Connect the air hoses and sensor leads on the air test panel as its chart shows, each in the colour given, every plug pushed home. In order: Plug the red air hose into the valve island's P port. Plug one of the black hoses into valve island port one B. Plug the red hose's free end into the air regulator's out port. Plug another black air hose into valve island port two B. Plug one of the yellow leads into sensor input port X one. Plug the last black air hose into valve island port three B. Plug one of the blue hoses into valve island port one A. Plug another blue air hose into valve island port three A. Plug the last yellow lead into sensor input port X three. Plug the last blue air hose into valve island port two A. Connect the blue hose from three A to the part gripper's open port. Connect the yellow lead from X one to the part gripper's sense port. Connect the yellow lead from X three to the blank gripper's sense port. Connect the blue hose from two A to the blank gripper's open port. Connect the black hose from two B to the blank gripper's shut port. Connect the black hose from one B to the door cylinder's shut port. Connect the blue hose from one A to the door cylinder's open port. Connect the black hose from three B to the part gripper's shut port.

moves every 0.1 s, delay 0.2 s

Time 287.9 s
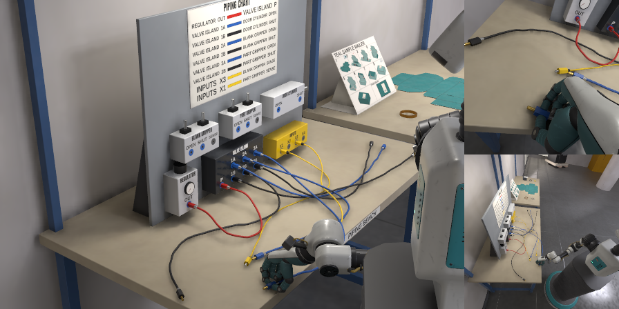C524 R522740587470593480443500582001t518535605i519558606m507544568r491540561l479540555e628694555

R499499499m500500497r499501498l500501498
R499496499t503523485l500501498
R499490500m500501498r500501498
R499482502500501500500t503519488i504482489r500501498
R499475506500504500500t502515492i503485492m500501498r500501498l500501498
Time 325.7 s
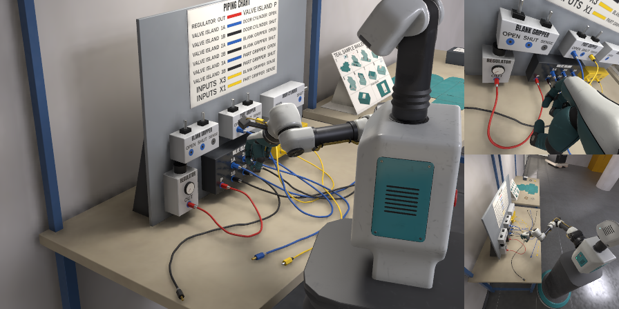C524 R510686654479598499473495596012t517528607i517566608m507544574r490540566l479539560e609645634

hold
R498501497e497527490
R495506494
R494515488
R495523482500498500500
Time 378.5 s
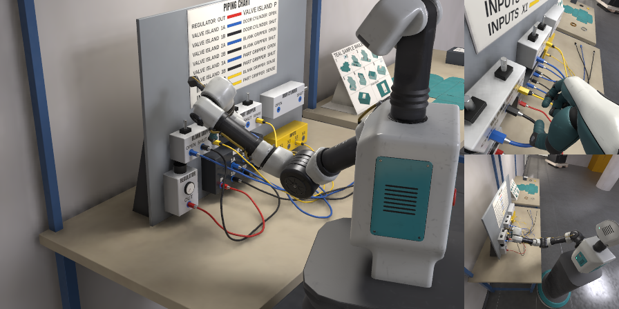C524 R488675679470594516560505580012t517528607i517566608m507543574r490540566l479539560e543669609

B493482500
B492479499
B491476499
B489474499
B488471499
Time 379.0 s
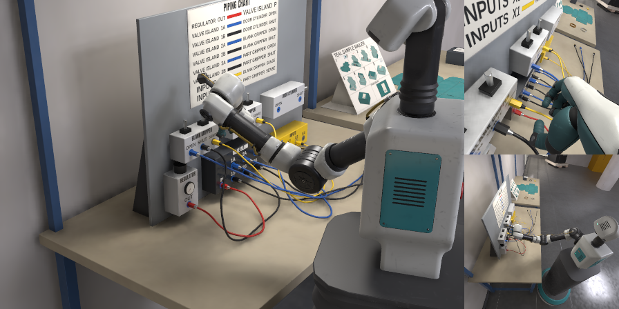C524 R495675687470594516560505580012t517528607i517566608m507543574r490540566l479539560e548669616

B487468499
B487466499
B486465499
B485462498
B484459498
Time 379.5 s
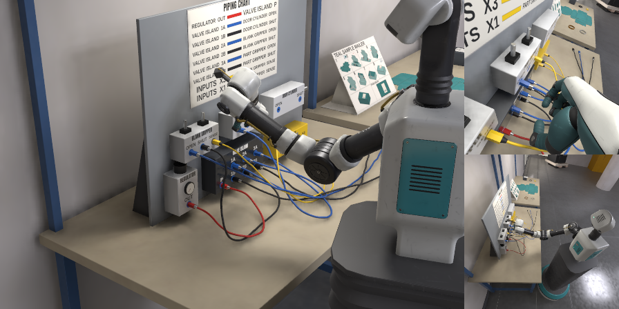C524 R506675700470594516561505579012t517528607i517566608m507543574r490540566l479539560e559669628

B484458498
B483457499
B482455499
B482454499
B482453498
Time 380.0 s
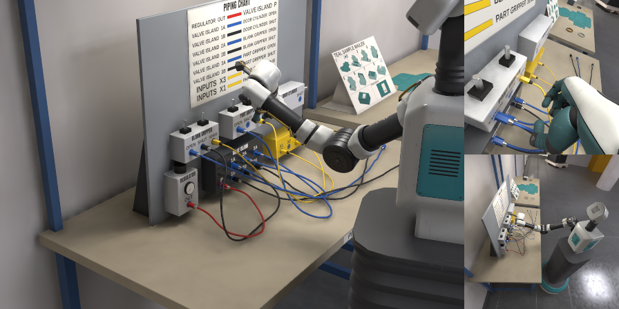C524 R522675718470594517561505579012t517528607i517566608m507543574r490540566l479539560e574669646

B481453498
B481452498
B481452498
B481451498
B481452499
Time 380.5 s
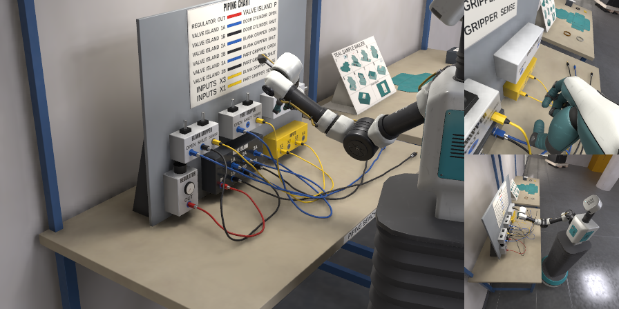C524 R539675739471594517561505579012t517528607i517566608m507543574r490540566l479539560e591669665

B481453499
B481453498
B482454498
B482455498
B483456499
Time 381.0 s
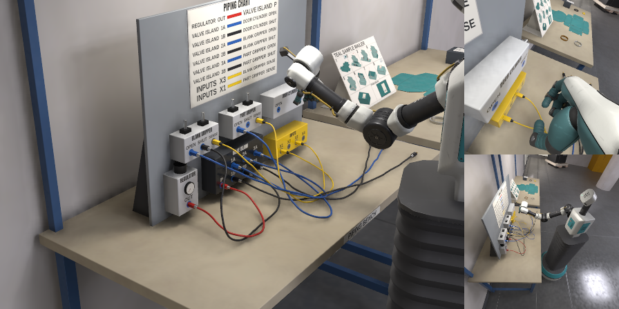C524 R557675759471594517562505578012t517528607i517566608m507543574r490540566l479539560e609669686

B483457499
B484459499
B484461498
B486463498
B486465499
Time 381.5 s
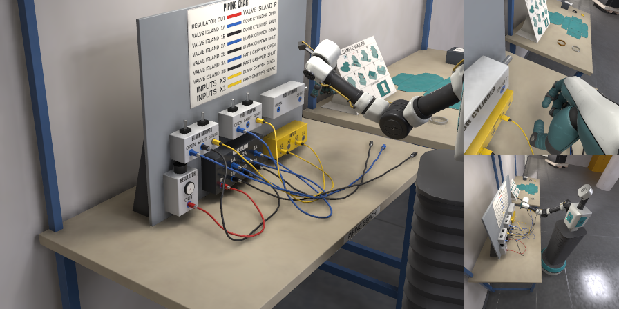C524 R574675778471594517562505578012t517528607i517566608m507543574r490540566l479539560e625669704

B487466499
B488469499
B489472499
B490475499
B491478499
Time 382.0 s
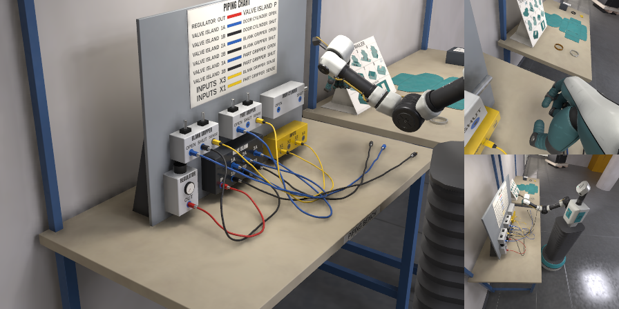C524 R587675792471594517563505578012t517528607i517566608m507543574r490540566l479539560e638669719

B493481499
B494484500
B495486500
B496489500
B497493500
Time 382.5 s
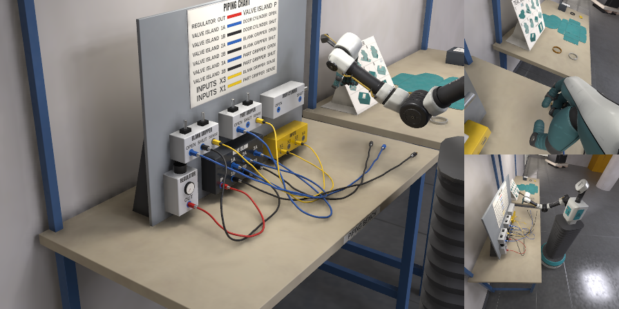C524 R594675800471594517563505578012t517528607i517566608m507543574r490540566l479539560e645669728

B498497500
hold
hold
hold
hold
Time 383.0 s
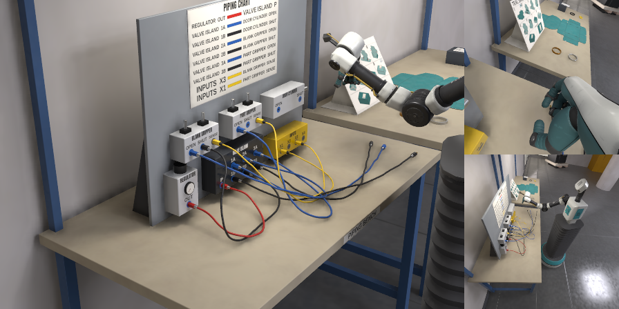C524 R596675802471594517563505578012t517528607i517566608m507543574r490540566l479539560e648669730

hold
hold
hold
hold
R503500498500499499500
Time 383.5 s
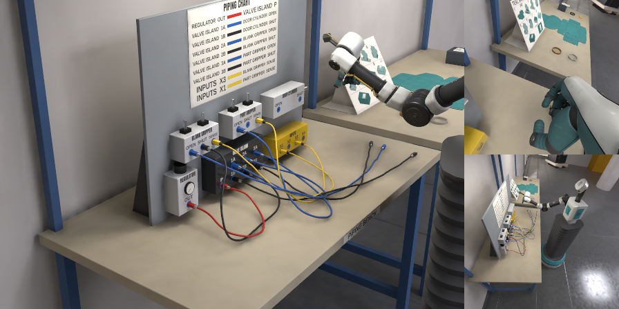C524 R596675803471594517563505578012t517528607i517566608m507543574r490540566l479539560e648669730

R506503497500497497500
R511507497501494494500
R516510496501491492500
R521514495501488490500
R524517494501486488500
R526519493501485486500
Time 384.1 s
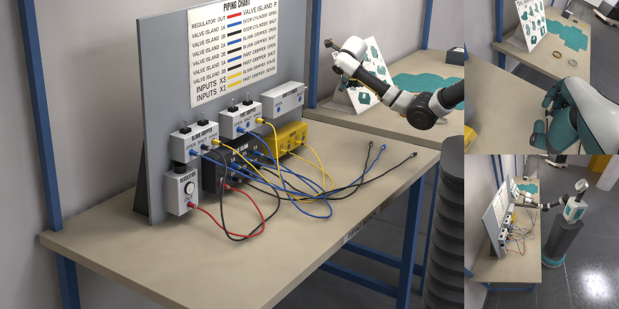C524 R601678802477596516556500583012t517528607i517566608m507543574r490540566l479539560e652672730

R527520493501485486500
R527520493501485486500
R527521493502484486500
R526521493502484486500
R527521493501484485500
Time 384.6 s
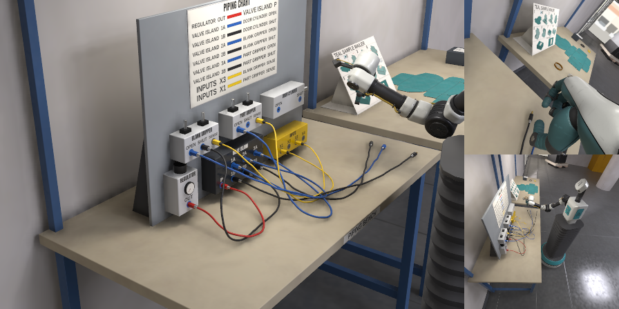C524 R614689799496599514533488594012t517528607i517566608m507543574r490540566l479539560e667679731

R527520493501484485500
R527520493501485486500
R526521493501485486500
R526521493501484486500
R526521493501484486500
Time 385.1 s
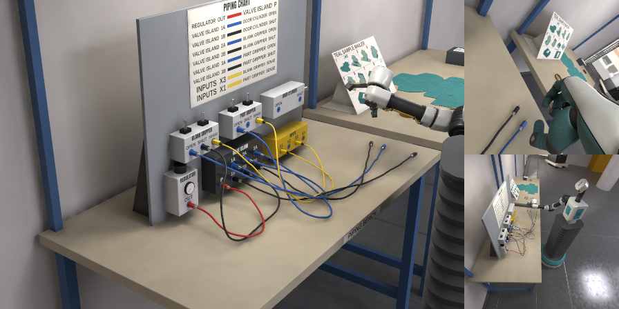C524 R627699797515597518503481598012t517528607i517566608m507543574r490540566l479539560e686683730

R526521493501484486500
R526521493501485486500
R526521494502484486500
R526521493502484486500
R526521493501484485500
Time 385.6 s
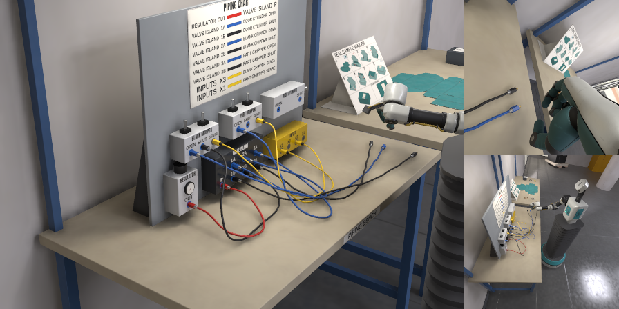C524 R640710794532591526473482595012t517528607i517566608m507543574r490540566l479539560e704682729

R526521493501485485500
R526521494501485486500
R525522493501485486500
R524521493501485487500
R521518494501487488500
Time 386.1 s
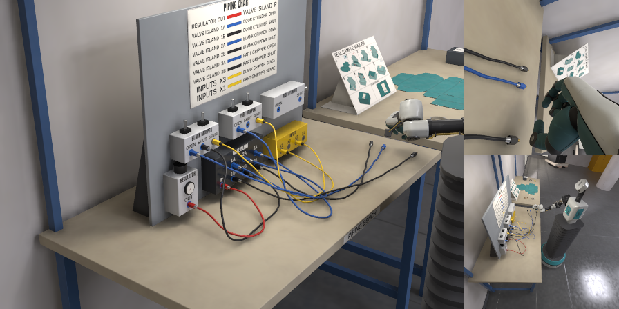C524 R654720792544581538447490584012t517528607i517566608m507543574r490540566l479539560e720678728

R518514496501489490500
R513510497501492493500
R508507497500494495500
R503503498
hold
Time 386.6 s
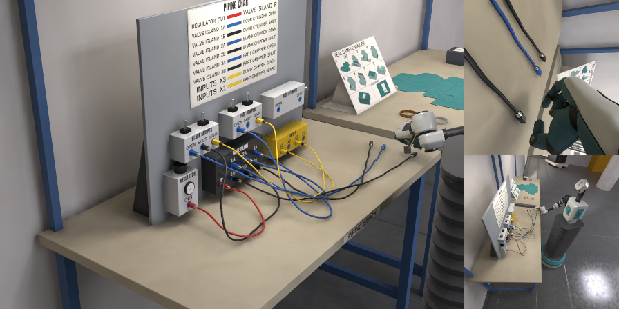C524 R663728790549573548431499572012t517528607i517566608m507543574r490540566l479539560e730674725

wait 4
R499499500
hold
hold
R498499499
hold
hold
R501503501501499500500
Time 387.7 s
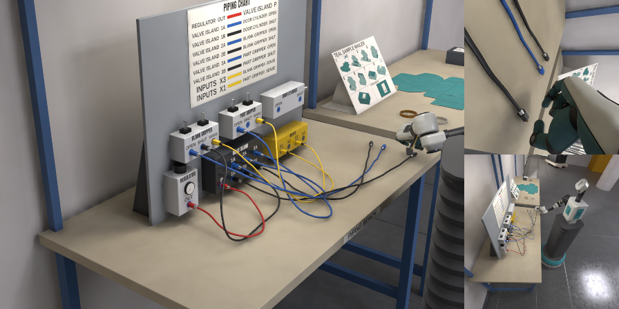C524 R664729790549572549430500571012t517528607i517566608m507543574r490540566l479539560e731673725

R502508502501498499500
R504515502500497499500
R504518503500496499500
R504518502500497500500
R502515501
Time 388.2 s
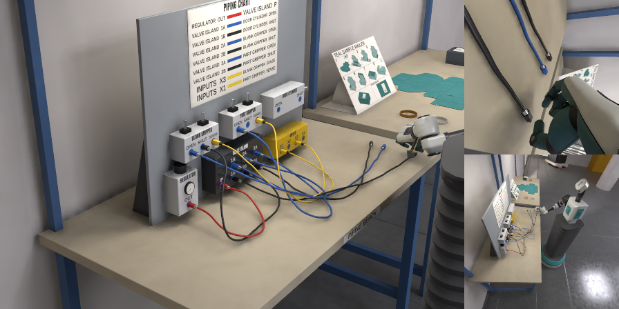C524 R664732791549572550428500570012t517528607i517566608m507543574r490540566l479539560e731674724

R499510500
R499507499500499500500
R499503499
hold
Rt501500500
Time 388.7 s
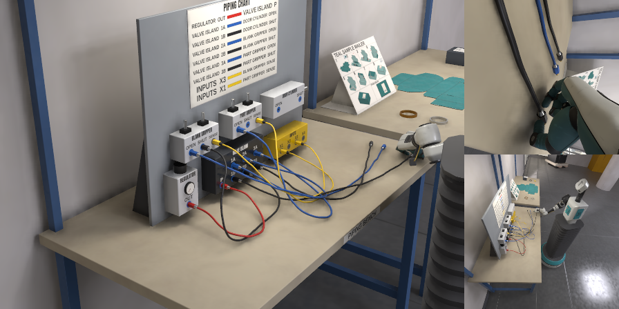C524 R665739792547572552426500568012t517528607i517566608m507543574r490540566l479539560e730677720

Rt501504500i500495500
hold
Rt501504500i501495500
Ri501495500
Rt501502500i501495500
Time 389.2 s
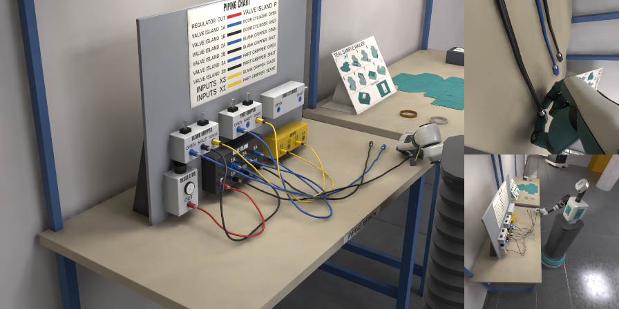C524 R665739792546572552426500567008t517531606i518564608m507543574r490540566l479539560e730677720

Rt501502500i501495500
Rt501498500i500499500
R501502499t501506497i501493497m500500498r500500499l500501499
Rt502513493i503487492m500500497r500500497l501500497
Rt503518490i504483490m500500497l501500497
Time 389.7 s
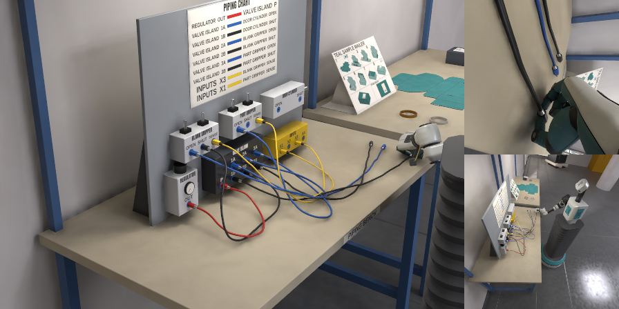C524 R665739792546572552426500567005t517532606i518560608m507543574r490540566l479539560e730677721

Rm500500497r500500497l501501497
Rt502517491i502483491m500500497r500500497l501500497
Rm500500497r500500497l500500498
Ri504483490m500500497r500500497l500500498
Rm500500497r500500497l500500498
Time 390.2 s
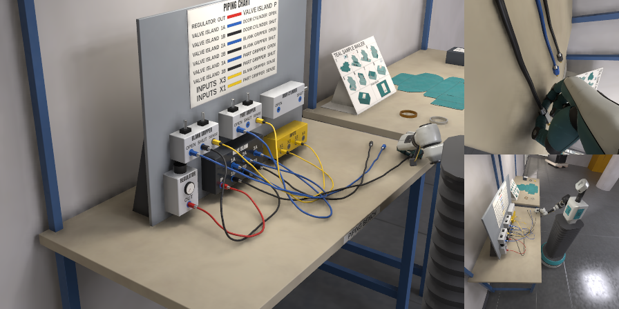C524 R665739792546572552426500567001t518535605i518559607m507543569r490540561l479539555e730677720

hold
R501500500m500500497r499501498l500501498
R501497500
R500492500
R497486501499500498500t501515492i503484491m500501499r500501499l500501499
R492481502497499497500t500510494i502488493m500501498
